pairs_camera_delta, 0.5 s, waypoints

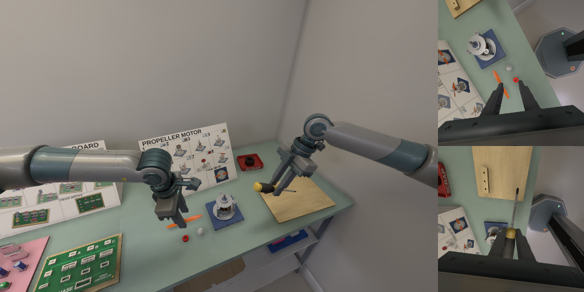R 201 155 621, -33 82 47, 26 56 -79, 26. L -120 240 577, 12 74 66, 2 67 -75, 42. Base. Camera 667, 0 -82 -57

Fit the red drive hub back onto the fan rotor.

R: position x=+136 y=+4 z=+55 rotation rx=+4.2 ry=+7.8 rz=-14.5 grip=-26 | L: position x=-7 y=+74 z=+48 rotation rx=-8.1 ry=-20.3 rz=-7.1 | base forward=+0 left=+0 turn_left=+0.0
